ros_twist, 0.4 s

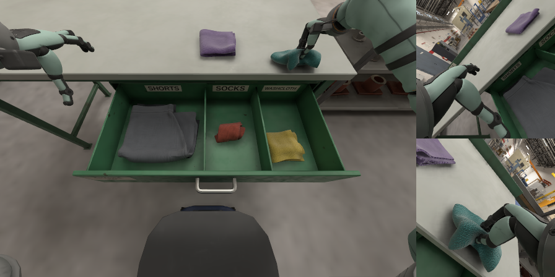R 707 -309 252, 5 0 -100, 100 0 5, 8, tips 10 20 105, 18 40 105, 3 42 107. L 491 266 336, 9 0 -100, -100 -2 -9, 81, tips 13 31 89, 18 -110 90, 3 -110 91. Base. Head 0 45. Camera 245 0 550, 42 0 -91, 0 -100 0

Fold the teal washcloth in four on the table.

right_twist: {linear: {x: -0.010, y: 0.000, z: 0.020}, angular: {x: 0.00, y: 0.27, z: 0.00}}
right_gripper: {position: 0.000}
right_thumb: {thumb_x: 0.000, thumb_y: 0.000, thumb_z: 0.000}
right_index: {index_x: 0.000, index_y: 0.000, index_z: 0.000}
right_middle: {middle_x: 0.000, middle_y: 0.000, middle_z: 0.000}
left_twist: {linear: {x: 0.000, y: 0.000, z: 0.000}, angular: {x: 0.00, y: 0.00, z: 0.00}}
left_gripper: {position: 0.081}
left_thumb: {thumb_x: 0.000, thumb_y: 0.000, thumb_z: 0.000}
left_index: {index_x: 0.000, index_y: 0.000, index_z: 0.000}
left_middle: {middle_x: 0.000, middle_y: 0.000, middle_z: 0.000}
cmd_vel: {linear: {x: 0.000, y: 0.000}, angular: {z: 0.000}}
head: {pan: 0.00, tilt: 0.00}
